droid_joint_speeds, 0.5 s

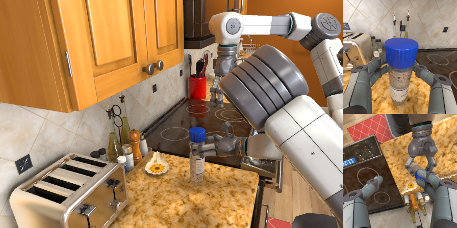R joints -11 139 43 99 -42 93 143, 442 -175 339, 0 -1 -100, 27 96 -1, 74, tips 0 -46 146, 12 45 147, -12 45 147. L joints 144 -8 -113 113 -132 81 35, 514 -103 194, 96 -17 -21, -17 -99 0, 42, tips 0 31 144, 12 -27 146, -12 -28 146. Torso joints 225. Camera 282 602 610, 39 -84 -38, -91 -41 -4

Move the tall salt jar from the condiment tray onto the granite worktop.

[-0.48, 0.12, 0.32, 0.04, -0.20, -0.22, 0.41, 0.41, 0.000, 0.000, 0.000, 0.000, 0.000, 0.000, 0.000, 0.000, 0.000, 0.00, -0.13, 0.11, 0.13, 0.03, 0.18, 0.13, 0.79, 0.000, 0.000, 0.000, 0.000, 0.000, 0.000, 0.000, 0.000, 0.000, 0.000]
